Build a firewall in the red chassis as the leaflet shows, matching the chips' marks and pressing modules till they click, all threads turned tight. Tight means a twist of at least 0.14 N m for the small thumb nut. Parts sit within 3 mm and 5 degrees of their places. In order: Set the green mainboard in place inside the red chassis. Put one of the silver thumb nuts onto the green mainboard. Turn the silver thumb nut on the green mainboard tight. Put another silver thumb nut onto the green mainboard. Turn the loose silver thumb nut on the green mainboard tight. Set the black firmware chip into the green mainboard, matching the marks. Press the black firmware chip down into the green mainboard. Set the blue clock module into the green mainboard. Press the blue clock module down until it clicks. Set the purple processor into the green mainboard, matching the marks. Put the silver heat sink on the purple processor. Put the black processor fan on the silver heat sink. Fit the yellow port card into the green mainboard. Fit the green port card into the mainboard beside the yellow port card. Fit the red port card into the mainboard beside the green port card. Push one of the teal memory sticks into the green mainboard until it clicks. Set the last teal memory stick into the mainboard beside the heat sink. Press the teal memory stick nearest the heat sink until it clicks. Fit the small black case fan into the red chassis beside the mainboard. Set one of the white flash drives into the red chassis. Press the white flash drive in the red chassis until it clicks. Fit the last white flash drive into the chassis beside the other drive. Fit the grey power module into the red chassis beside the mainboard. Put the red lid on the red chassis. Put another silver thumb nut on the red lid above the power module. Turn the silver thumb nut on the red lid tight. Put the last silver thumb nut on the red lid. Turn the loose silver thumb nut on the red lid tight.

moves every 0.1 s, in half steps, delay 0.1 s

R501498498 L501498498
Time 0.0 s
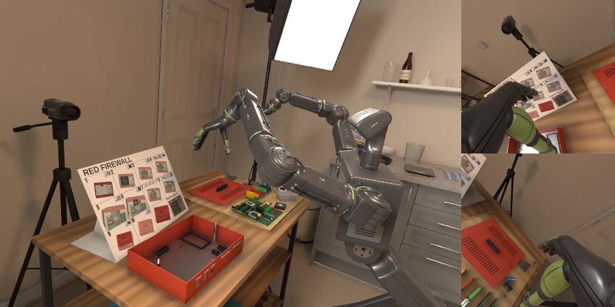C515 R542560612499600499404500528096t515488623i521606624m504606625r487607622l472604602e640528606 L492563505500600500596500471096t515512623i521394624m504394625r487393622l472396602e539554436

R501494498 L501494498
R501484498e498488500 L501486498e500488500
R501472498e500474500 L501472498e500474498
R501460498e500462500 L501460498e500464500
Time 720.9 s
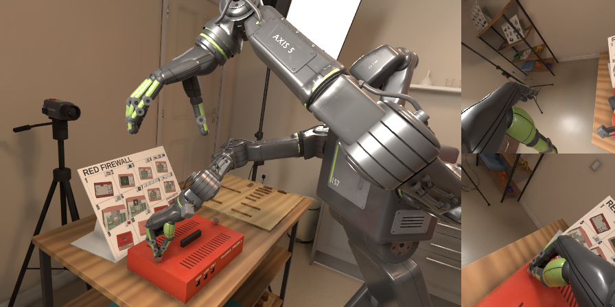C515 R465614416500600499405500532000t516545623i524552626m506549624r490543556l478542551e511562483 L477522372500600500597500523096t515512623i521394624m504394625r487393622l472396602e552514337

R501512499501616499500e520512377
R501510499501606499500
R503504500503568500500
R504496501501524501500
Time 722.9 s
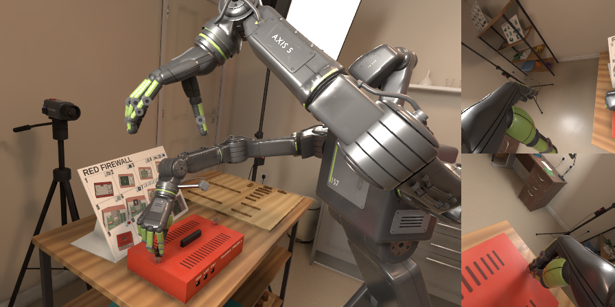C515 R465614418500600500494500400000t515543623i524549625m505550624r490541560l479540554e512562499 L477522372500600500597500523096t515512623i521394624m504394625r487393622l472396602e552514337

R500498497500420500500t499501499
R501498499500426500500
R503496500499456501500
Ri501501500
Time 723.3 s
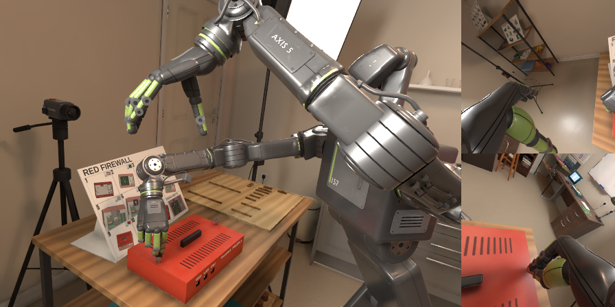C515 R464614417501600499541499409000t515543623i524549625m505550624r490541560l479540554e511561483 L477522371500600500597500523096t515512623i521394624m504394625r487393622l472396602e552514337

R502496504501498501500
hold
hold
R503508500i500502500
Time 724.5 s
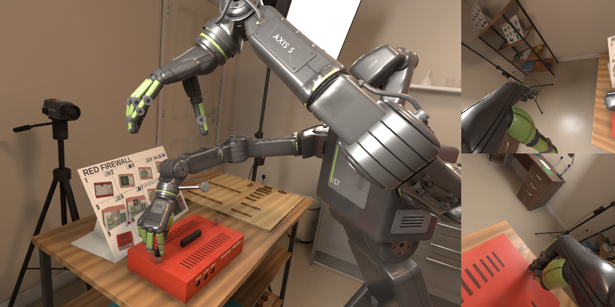C515 R465614417500600500465500406000t514541623i524547624m505549624r490541560l479540554e513560503 L477522372500600500597500523096t515512623i521394624m504394625r487393622l472396602e552514337

R504512501500572500500
R504510501501572499500
R504510501501580499500
R504512501501588499500
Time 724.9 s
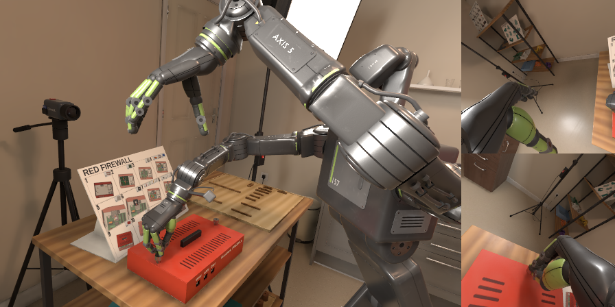C515 R465614417500600499421500439000t514541623i524546624m505549624r490541560l479540554e513559504 L477522372500600500597500523096t515512623i521394624m504394625r487393622l472396602e552514337

R506510500501594499500t499502499i502506501
R504510498503604500500
R503510497501614501500
R501510499500616500500e501516392
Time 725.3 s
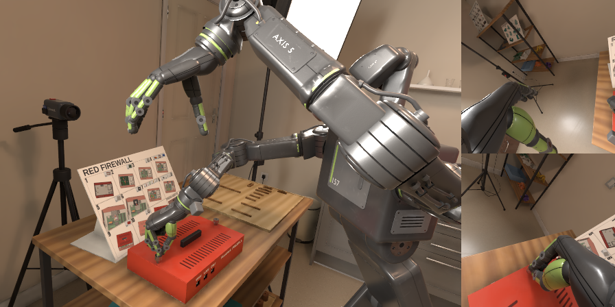C515 R465614417500600499401500510000t514541622i524546624m505549624r490541560l479540554e512564489 L477522372500600500597500523096t515512623i521394624m504394625r487393622l472396602e552514337

R501510499501616499500t499502499m500502501e509510384
R501510499501614499500e517508378
R501508499503602500500t499502499i503507502
R503500500503560500500
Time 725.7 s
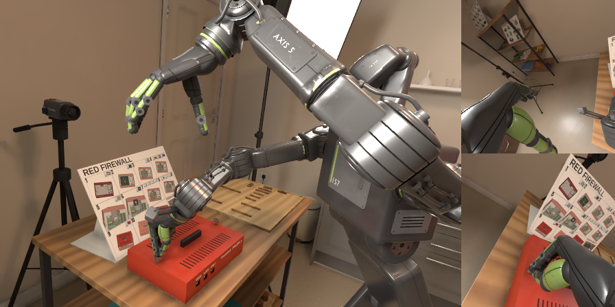C515 R465615416500600499439500579000t513540622i523546624m505550624r490541560l479540554e515564465 L477522372500600500597500523096t515512623i521394624m504394625r487393622l472396602e552514337

R504494501500510500500i503507502
R502494504499454501500
R502496507499410501500t499501500m500499500
R506496508500390500500i501503501e482496614
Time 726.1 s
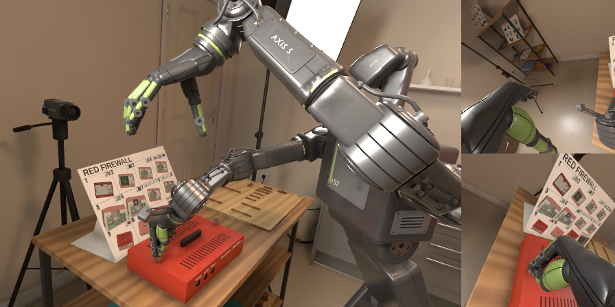C515 R465614416500600500421500561000t513541622i525548625m505551625r490541560l479540554e513565473 L477522371500600500597500523096t515512623i521394624m504394625r487393622l472396602e552514337

R507498507500386500500t499501500i500502500e491494614
R503498506499384499500t499502500
R500498503499382499500
R500496503499386499500i500502500
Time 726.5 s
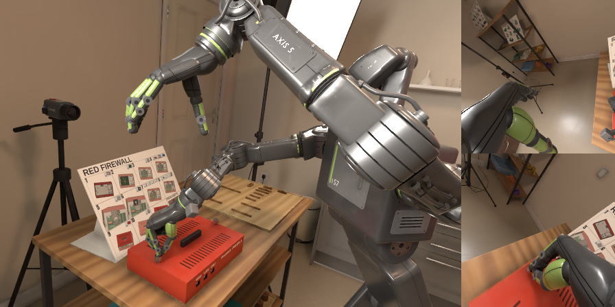C515 R466614417501600500402501479000t513541623i524547625m505551625r490541560l479540554e512563496 L477522372500600500597500523096t515512623i521394624m504394625r487393622l472396602e552514337

R500496503497392500500e501456561
R499496504497408500500e493434534
R497496503497424500500m501499500e495452514
R497496500497432500500e497480500
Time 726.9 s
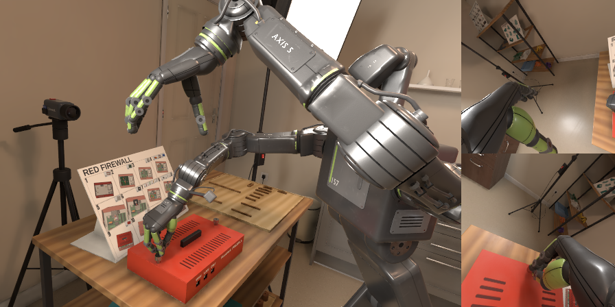C515 R466614417501600501439501421000t513541623i523547625m505550625r490541560l479540554e512554505 L477522372500600500597500523096t515512623i521394624m504394625r487393622l472396602e552514337

R497496500497434500500
R499496501499432501500
R500498500500430500500
R500498500500428500500i500502500
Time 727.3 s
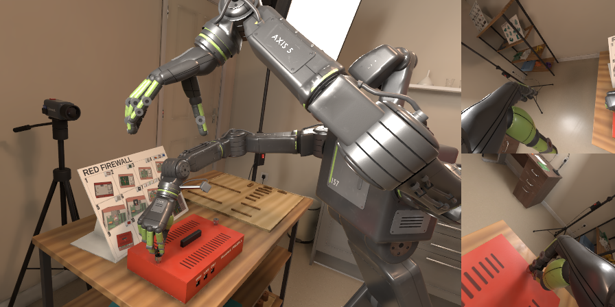C515 R465614418500600500485500401000t513541623i523547625m506551625r490541560l479540554e511556501 L477522372500600500597500523096t515512623i521394624m504394625r487393622l472396602e552514337

R501498499500426500500
R500498500500426500500
R500498500500428500500
R503504500499452501500
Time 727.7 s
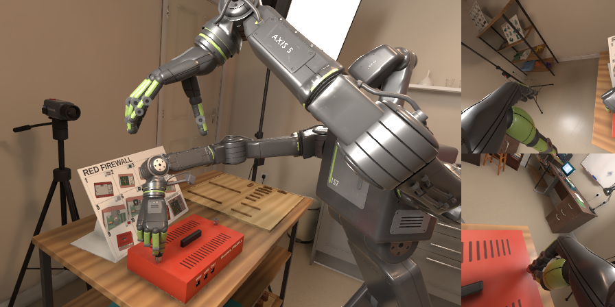C515 R464614417501600500538500408000t512541623i523547624m506550625r490541560l479540554e510559484 L477522372500600500597500523096t515512623i521394624m504394625r487393622l472396602e552514337

R504512498499484501500
R503512503501524501500e500502530
R503510506504556501500e502504575
R502510507503570500500t501507498i500501500m500499500e505498586
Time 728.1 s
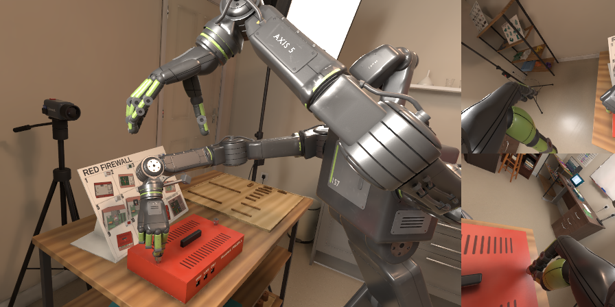C515 R465614417500600500527500404000t512539623i522546624m506549624r490541560l479540554e510558488 L477522372500600500597500523096t515512623i521394624m504394625r487393622l472396602e552514337

R503510506500574500500t502512496i500499499m499497499r500501498l500501499e505492575
R505510507500574500500l500501498e504484561
R505510507500572500500t502512497m500497499r500501497e503474547
R504510504500570500500r500501497l500501498
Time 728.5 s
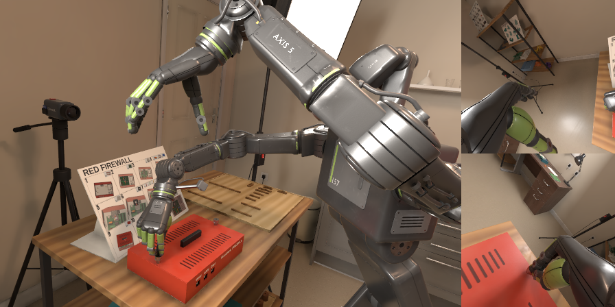C515 R465614417500600500475500403000t512541623i523545624m505549624r490542558l478541553e511554502 L477522372500600500597500523096t515512623i521394624m504394625r487393622l472396602e552514337

R504510504500566500500t503512497i499498499e498466511
R507510504501562499500e497468500
R507510504501560499500e495478490
R509512502499566499500t503512496i500499499e497496486
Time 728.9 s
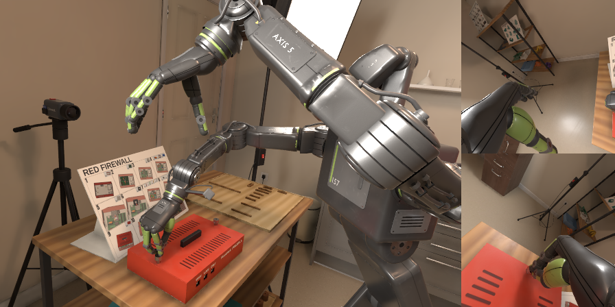C515 R465614417500600500433500425000t513542624i522546624m506550624r490543556l478541551e511546503 L477522372500600500597500523096t515512623i521394624m504394625r487393622l472396602e552514337

R509510502499576499500i499497499l501500499e496510478
R507510501500582500500i500499499e493512458
R507512498500594500500i499497499e492514441
R507512498500608500500e494520421
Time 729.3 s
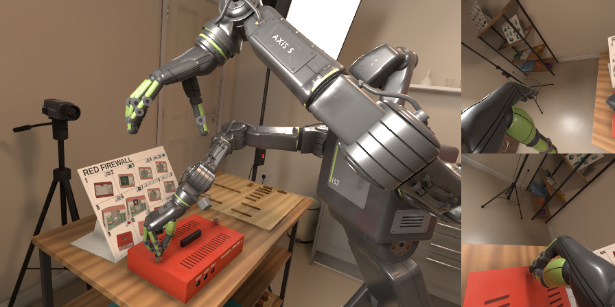C515 R465614417500600500403500478000t513542624i523546624m506550624r490543556l478541551e509547495 L477522372500600500597500523096t515512623i521394624m504394625r487393622l472396602e552514337

R506510497500616500500e499526401
R504512496500616500500e505524391
R503510497500616500500e513526385
R501510496500614500500e525530384
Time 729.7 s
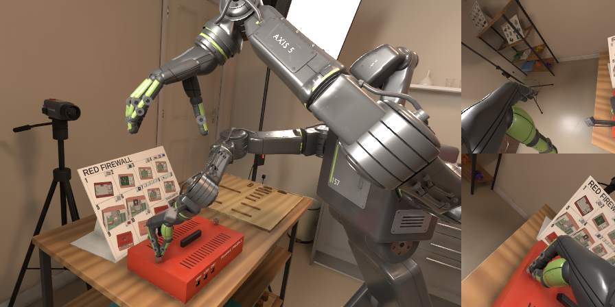C515 R465614417500600500419500559000t513542624i523546624m506550624r490543556l478541551e510551473 L477522372500600500597500523096t515512623i521394624m504394625r487393622l472396602e552514337

R503510497500584500500
R503510497499538501500
hold
hold
